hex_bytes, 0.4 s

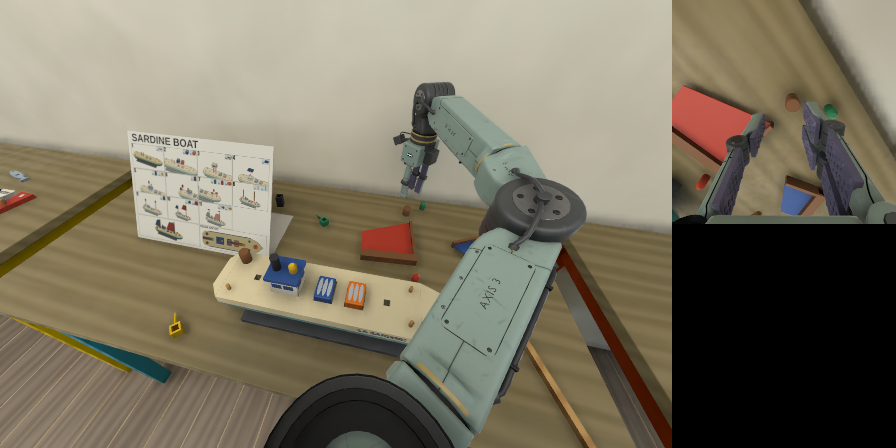R 221 424 592, -1 100 -1, 78 2 62, 40. Base. Head 12 44. Camera 1334, 0 70 72, 100 0 0

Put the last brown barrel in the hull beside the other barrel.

7D98F898B8007FF879AA7800800800800800
